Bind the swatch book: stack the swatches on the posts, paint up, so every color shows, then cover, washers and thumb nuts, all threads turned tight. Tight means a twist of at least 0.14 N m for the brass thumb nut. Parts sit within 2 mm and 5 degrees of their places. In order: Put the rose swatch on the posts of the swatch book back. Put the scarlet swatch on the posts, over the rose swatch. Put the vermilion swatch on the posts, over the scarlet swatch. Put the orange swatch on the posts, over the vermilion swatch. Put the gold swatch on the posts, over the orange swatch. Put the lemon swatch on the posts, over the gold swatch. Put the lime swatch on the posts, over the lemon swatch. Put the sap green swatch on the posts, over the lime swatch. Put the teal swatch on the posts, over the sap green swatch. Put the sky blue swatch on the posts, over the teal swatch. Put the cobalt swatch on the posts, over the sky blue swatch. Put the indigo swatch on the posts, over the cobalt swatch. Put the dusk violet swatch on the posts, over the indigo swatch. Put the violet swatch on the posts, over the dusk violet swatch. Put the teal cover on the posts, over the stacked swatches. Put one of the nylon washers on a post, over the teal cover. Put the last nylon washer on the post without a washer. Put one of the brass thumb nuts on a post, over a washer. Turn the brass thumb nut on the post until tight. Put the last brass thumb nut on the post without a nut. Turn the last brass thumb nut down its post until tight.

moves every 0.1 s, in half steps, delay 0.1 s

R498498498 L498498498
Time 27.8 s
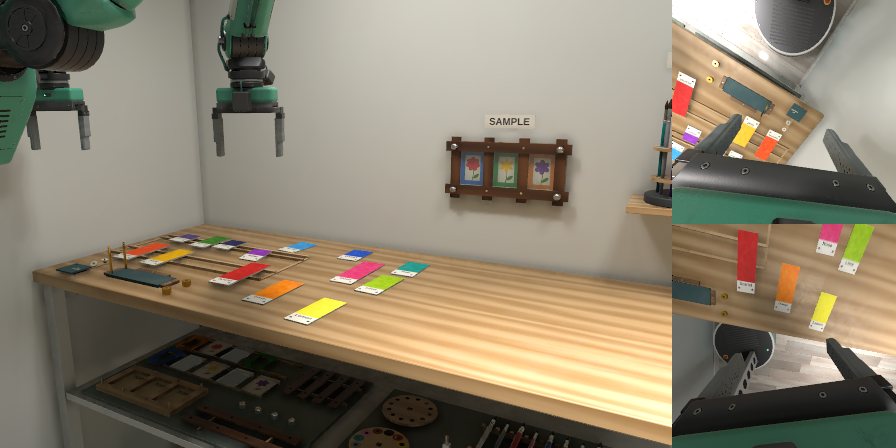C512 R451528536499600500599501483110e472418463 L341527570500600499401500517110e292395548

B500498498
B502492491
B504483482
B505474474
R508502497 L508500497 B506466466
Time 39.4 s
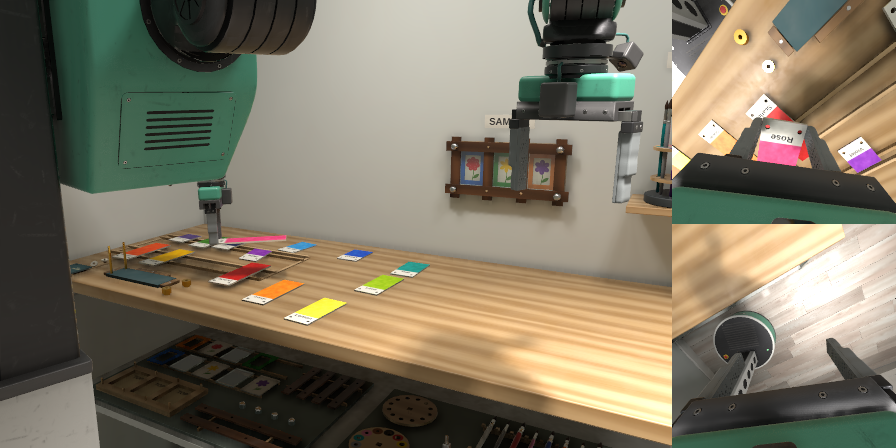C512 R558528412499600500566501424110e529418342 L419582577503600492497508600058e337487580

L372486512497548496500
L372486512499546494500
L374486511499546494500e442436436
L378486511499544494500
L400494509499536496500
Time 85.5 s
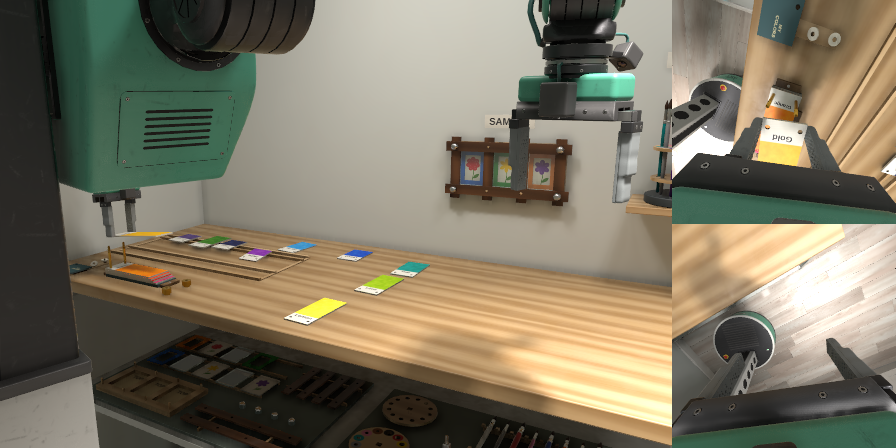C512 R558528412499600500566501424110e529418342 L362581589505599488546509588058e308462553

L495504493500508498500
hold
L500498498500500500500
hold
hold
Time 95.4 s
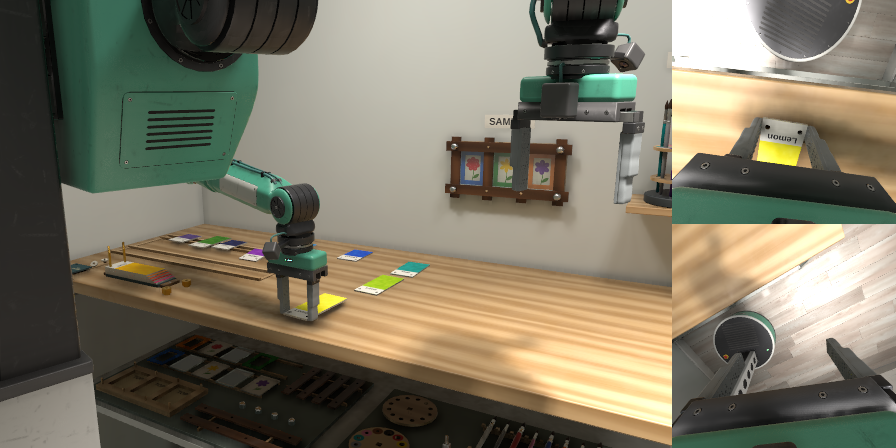C512 R559528412499600500566501424110e529418342 L474601510500600500419500558058e409531576

L443450588500530500500
L431470604500536500500e400422550
L426484611500538500500e395422539
L428488610500536500500e391428525
L423488607500538500500e391430513
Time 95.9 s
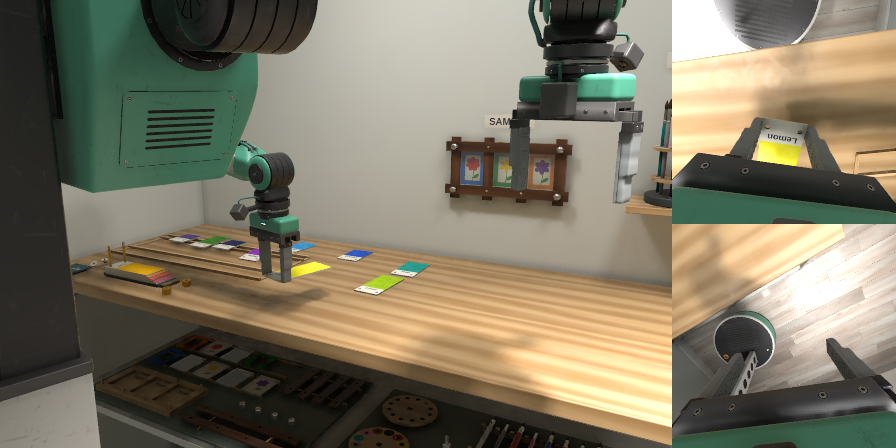C512 R558528412499600500566501425110e529418342 L460590534500600500438500578058e387513588

L417488602500540500500
L409488593500540500500
L402486586500540500500
L395486577500540498500
L387488568498542498500
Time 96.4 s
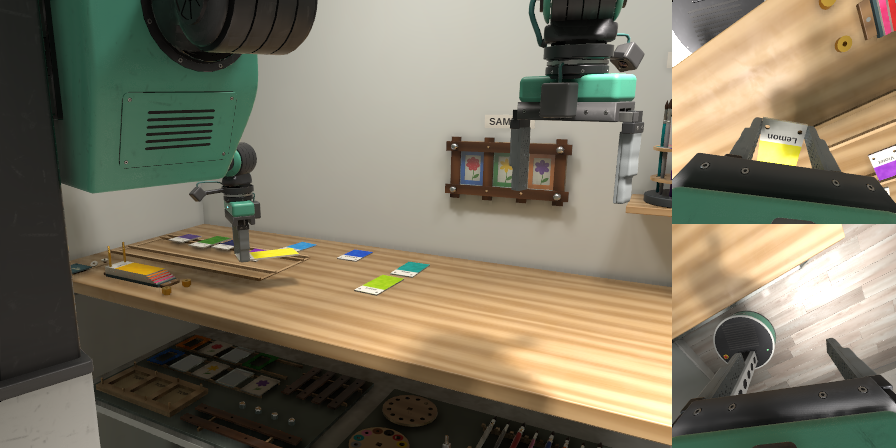C512 R559528412499600500566501424110e529418342 L437586561501600499470502595058e356495588

L381488557498542498500
L378486547498540498500
L374486538495540497500
L373488532495540497500
L373488528495540497500
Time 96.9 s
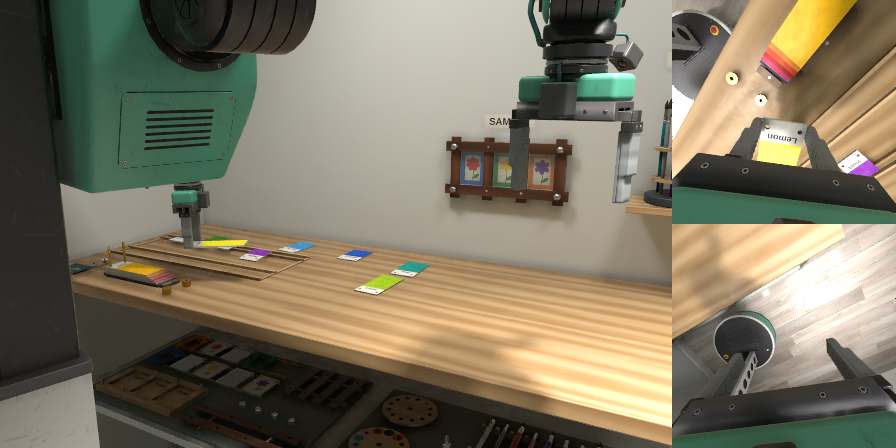C512 R558528412499600500566501424110e529418342 L406583577502600494508506600058e326478574

L372488526495540497500e435450431
L374488525497538494500e445458432
L377488527497538494500e456460440
L394494522497532496500e471470456
L426506520498520498500
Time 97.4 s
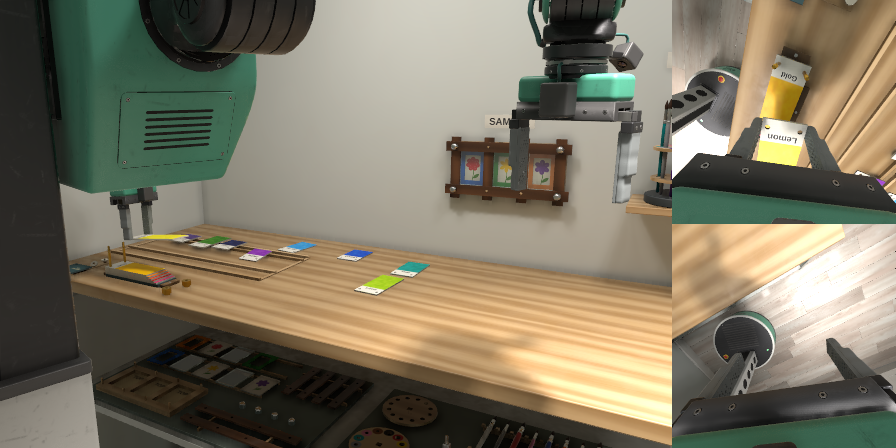C512 R558528412499600500566501424110e529418342 L372580585504599489543508590058e309464556

L457512513500512500500
L483506505
hold
L500498498500500500500
hold
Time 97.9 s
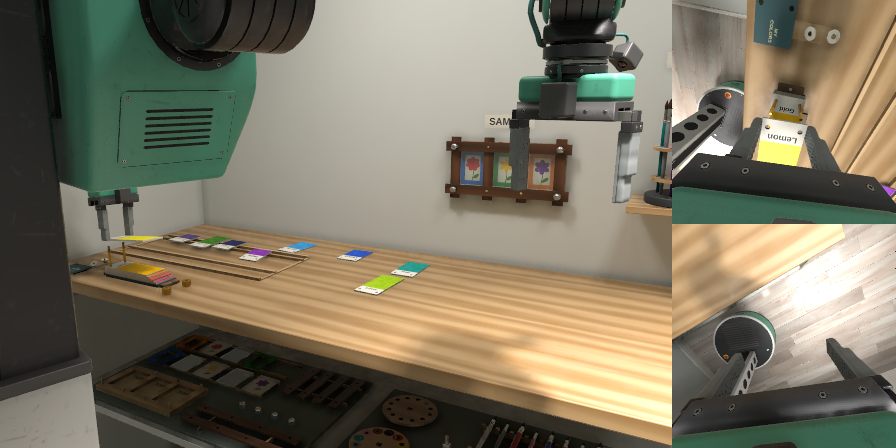C512 R558528412499600500566501424110e529418342 L361582588504599488552509585058e307462553

L500498498
hold
hold
L502498498
L501498496
hold
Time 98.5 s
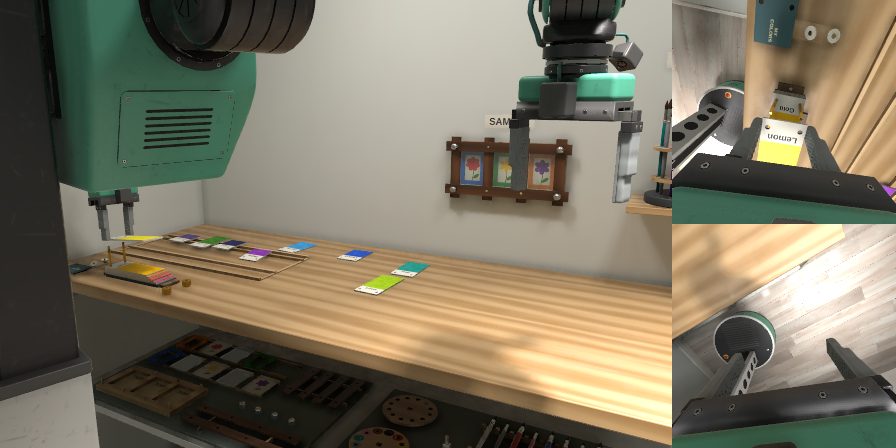C512 R558528412499600500566501424110e529418342 L361582588504599487552509585058e308462553

hold
hold
L498500500500500498500
L494502503498498498500
L492504503
L492504501
